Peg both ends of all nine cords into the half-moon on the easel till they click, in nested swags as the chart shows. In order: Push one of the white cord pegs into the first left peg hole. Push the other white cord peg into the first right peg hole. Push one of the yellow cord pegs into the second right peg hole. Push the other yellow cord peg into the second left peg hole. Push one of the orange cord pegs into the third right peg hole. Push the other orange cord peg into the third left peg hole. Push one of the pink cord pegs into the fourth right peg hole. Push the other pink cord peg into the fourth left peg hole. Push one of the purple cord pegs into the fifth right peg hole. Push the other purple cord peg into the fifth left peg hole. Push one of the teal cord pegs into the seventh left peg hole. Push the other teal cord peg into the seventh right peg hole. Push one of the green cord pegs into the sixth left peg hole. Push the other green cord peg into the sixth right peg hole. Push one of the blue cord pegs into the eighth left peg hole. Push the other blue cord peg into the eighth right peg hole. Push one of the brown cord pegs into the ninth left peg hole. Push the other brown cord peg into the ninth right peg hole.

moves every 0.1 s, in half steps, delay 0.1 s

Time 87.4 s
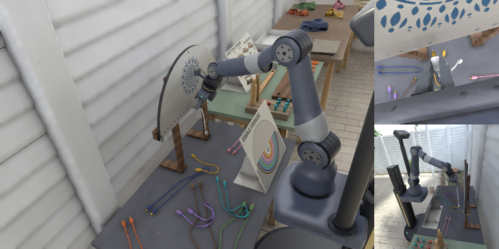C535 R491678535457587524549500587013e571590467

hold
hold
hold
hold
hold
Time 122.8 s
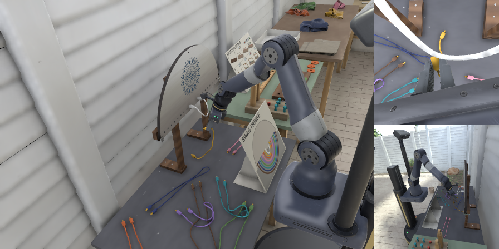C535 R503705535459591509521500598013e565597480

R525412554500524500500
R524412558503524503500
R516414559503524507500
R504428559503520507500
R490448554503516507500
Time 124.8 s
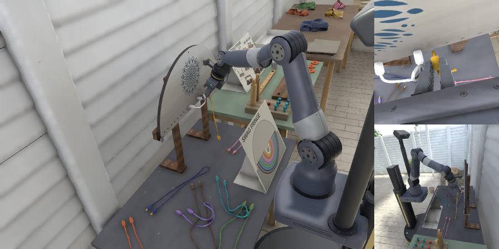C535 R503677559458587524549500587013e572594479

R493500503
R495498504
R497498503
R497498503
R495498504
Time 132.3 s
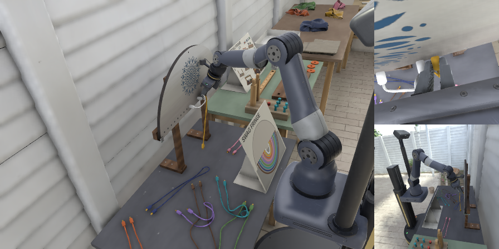C535 R499677561458587524550500587013e569596481

hold
hold
hold
hold
hold
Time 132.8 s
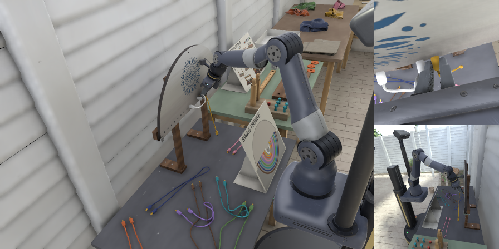C535 R499677561458587524550500587013e569596481

hold
hold
hold
hold
hold
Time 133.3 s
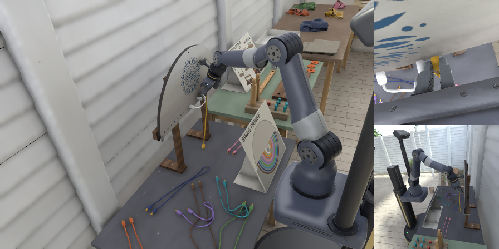C535 R499677561458587524550500587013e569596481

hold
hold
hold
hold
hold
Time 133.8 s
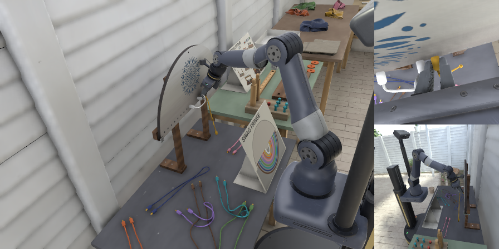C535 R499677561458587524550500587013e569596481

hold
hold
hold
hold
R502498499500500500510
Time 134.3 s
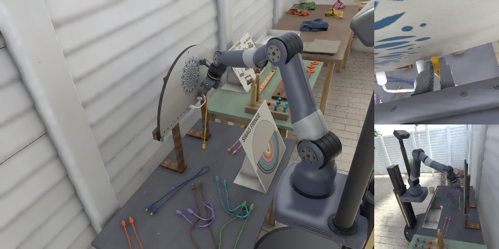C535 R499677561458587524550500587013e569596481

R502498499500500500506
hold
hold
R502498499
R506492498
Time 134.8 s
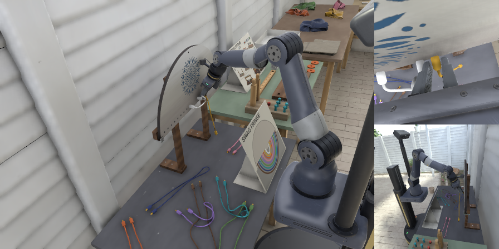C535 R500677561458587524550500587019e569596481

R511486494502498499500
R520476489509490495500
R526468484515482490508
R531466478518476488500
R532474469520474487500
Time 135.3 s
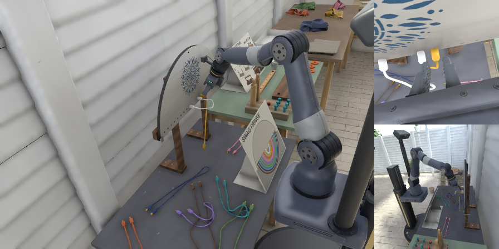C535 R504672558460587527541491591027e572593477

R531488465519472485500
R528502462519472485500
R527514463519472485500
R525522464517472483500
R519530472517472483500
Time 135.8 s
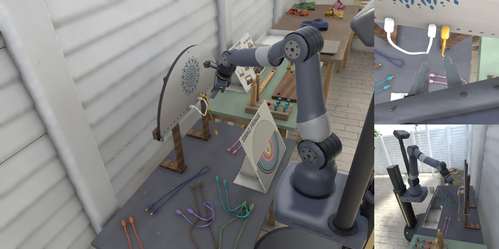C535 R512671549464587533513469594027e578588467

R511536478517472483500
R504540486517472483500
R502542490517472483500
R502544493517472483500
R501542494517472483500
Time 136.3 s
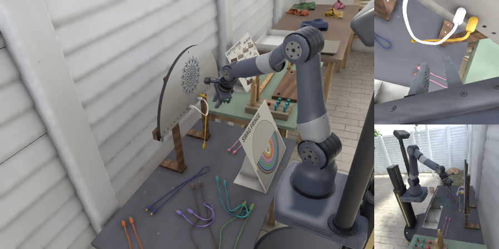C535 R513682544469587539482454587027e578587465

R499542496517472483500
R497542497516472482500
R497542497516474482500
R497540500519474482500
R497540500519472482500
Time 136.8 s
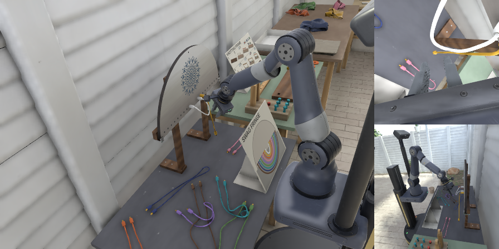C535 R513694543472585545453447570027e573589468

R496540498516472482500
R496540498516474482500
R496538501519474482500
R497540500518474481500
R497540500518476481500
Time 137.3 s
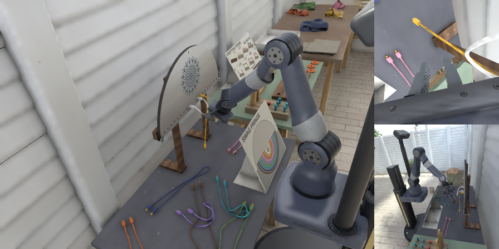C535 R511705543475581552428448546027e566593473

R496540501519476479500
R496540501519474479500
R497540500519476479500
R497540500521476478500
R494540502521476478500
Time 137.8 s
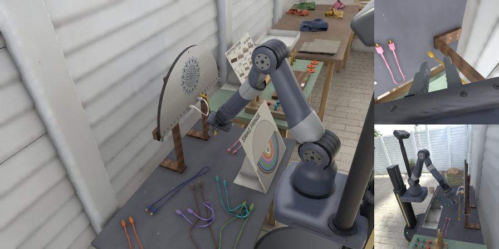C535 R510717543478576561411459519027e557599477

R494540505521478478500
R494542505520478477500
R495544507520478477500
R495544509520480477500
R494544512520482477500
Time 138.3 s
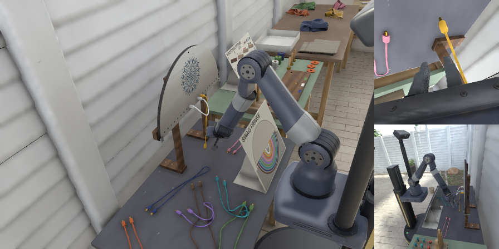C535 R508729545481569570402479493027e546609483

R495538517518484478500
R496530521515486480500
R498520520510490487500
R498512514507494492500
R501504507503498495500
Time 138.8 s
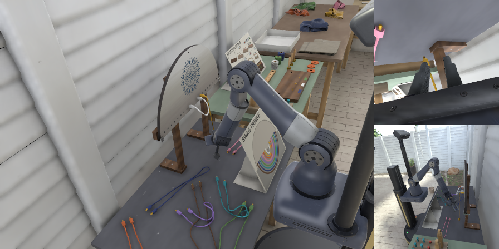C535 R507738549483562576402499479027e537621488

hold
hold
hold
hold
hold
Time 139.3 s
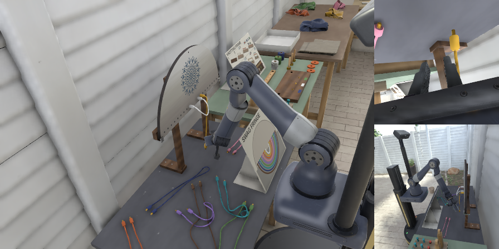C535 R507738550484562577402501479027e537622488

hold
hold
hold
hold
hold
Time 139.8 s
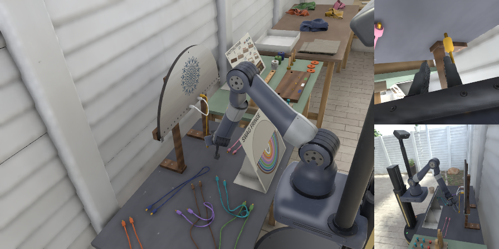C535 R507738550484562577402500479027e537622488

hold
hold
hold
hold
hold
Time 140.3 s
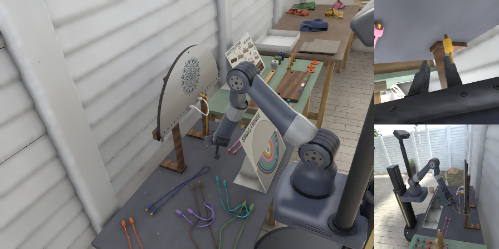C535 R507738550484562577402500479027e537622488

hold
hold
hold
hold
hold
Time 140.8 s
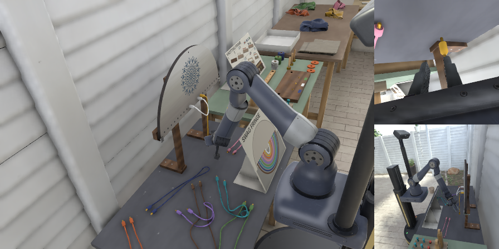C535 R507738550484562577402500479027e537622488

hold
hold
hold
hold
hold
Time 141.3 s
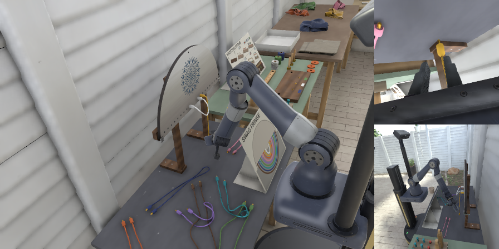C535 R507738550484562577402500479027e537622488

hold
hold
hold
hold
hold
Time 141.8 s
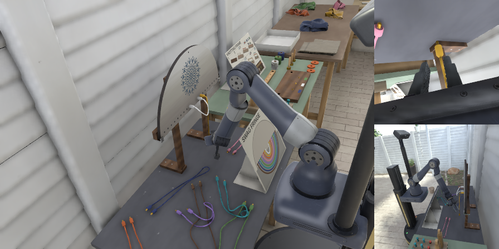C535 R507738550484562577402500479027e537622488

hold
hold
hold
hold
hold
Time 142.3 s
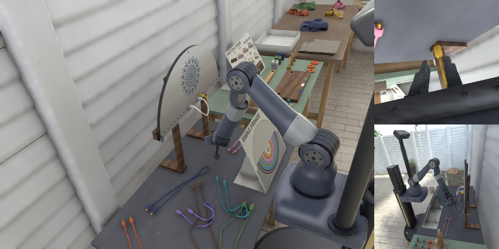C535 R507738550484562577402500479027e537622488

hold
hold
hold
hold
hold
hold
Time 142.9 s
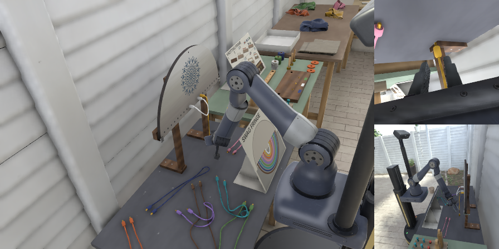C535 R507738550484562577402500479027e537622488

R498508510498500501500
R494516518497500503500
R494522525497500503500
R493524526496500501500
R492522525
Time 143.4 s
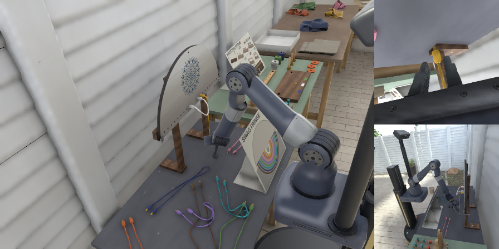C535 R506742554483563576402499479027e536625491

R495516519
R499510511
R499504506
hold
hold
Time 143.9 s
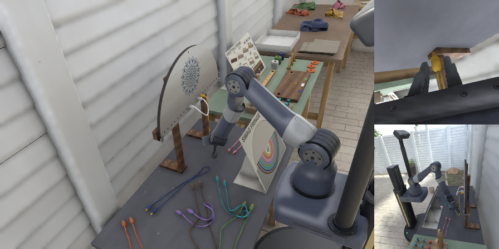C535 R504746558483564575402499479027e536629495

R503498500501500502473
hold
hold
hold
R503496497
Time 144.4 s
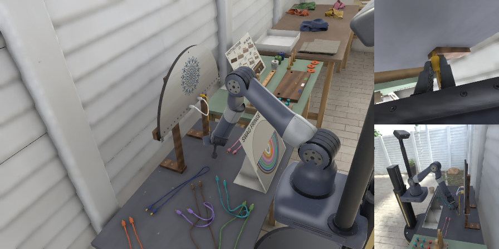C535 R504746558483564575402498479014e536629495

R512478493
R520462489
R515470493
R506488498
hold
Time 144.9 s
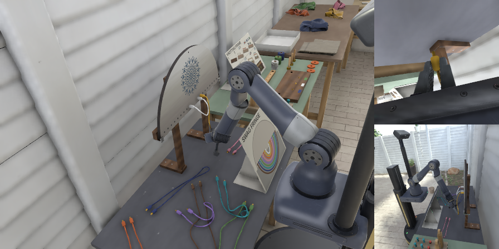C535 R507740557483564575402498479014e538624493

hold
hold
hold
R500500500
hold
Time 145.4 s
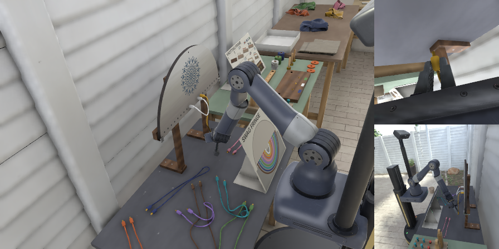C535 R507740557483564575402498479014e539624493

hold
hold
hold
hold
hold
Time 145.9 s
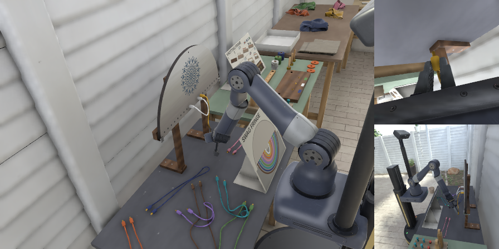C535 R507741557483564575402498479014e538624493

hold
hold
R501496489494502505500
R498492476489506509500
R498488466486510514500
R497486458481514518500
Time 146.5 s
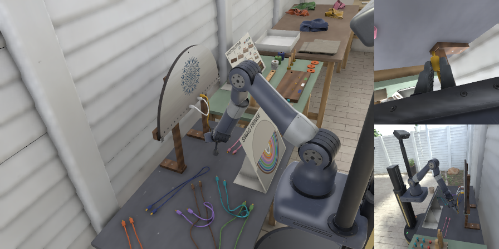C535 R506740554482567572402493482014e539622492

R498482453478518520500
R498478453478520520500
R499476454478520520500
R501476456476520522500
R499476457477522519500
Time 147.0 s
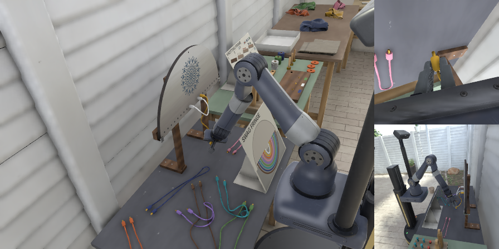C535 R505734541479576561404471503014e543613485

R500474459478524518500
R501472460478524518500
R500472462478524518500
R500472462478526518500
R501470463480526516500
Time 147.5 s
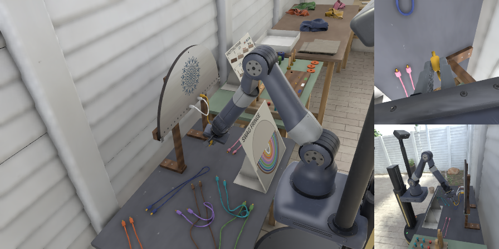C535 R504727530477584549414459531014e549604477

R501468466481528515500
R501466469481530515500
R502466470481530515500
R502464470483528517500
R502462473484530518500
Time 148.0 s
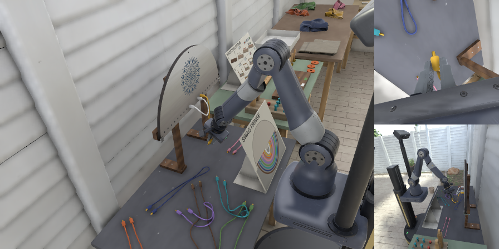C535 R504718521476588541434455559014e556597470

R500460477485530517500
R499458483485530517500
R500456484485530517500
R500454490485530517500
R499454493487530516500
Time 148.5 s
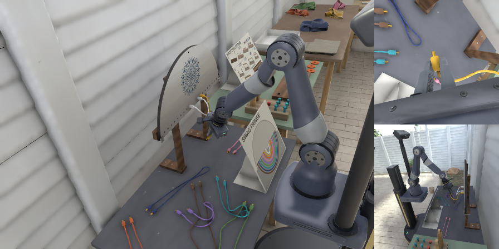C535 R504706516472589536461456581014e565591464

R497454497488530517500
R497452500488530520500
R495452504488530520500
R495452507488528520500
R492454509488528520500
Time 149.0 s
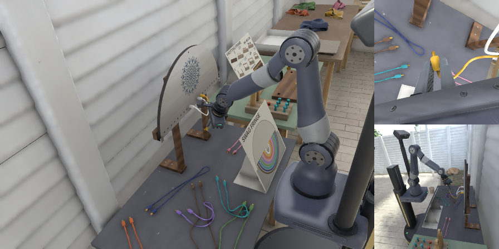C535 R503693516466588534494462592014e574587459

R488454514488528520500
R485456520486528521500
R483458524486526521500
R478462528486526521500
R473466530485526523500
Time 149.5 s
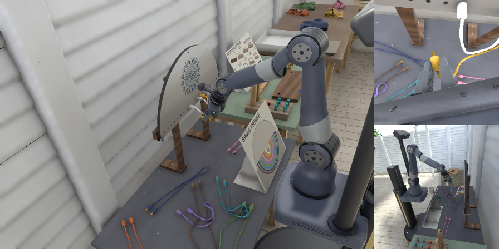C535 R499681521458584533525476594014e579586457

R465478530485524523500
R461488531485522523500
R464496526487518518500
R473502517490514513500
R482506509495510509500
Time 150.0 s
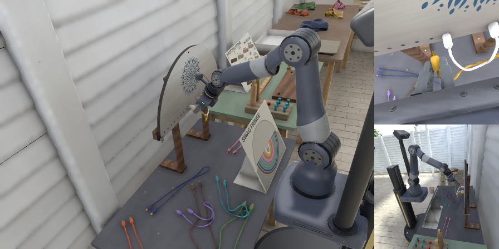C535 R489677528449580531547496588014e575587461

R489504506495506507500
hold
hold
hold
hold
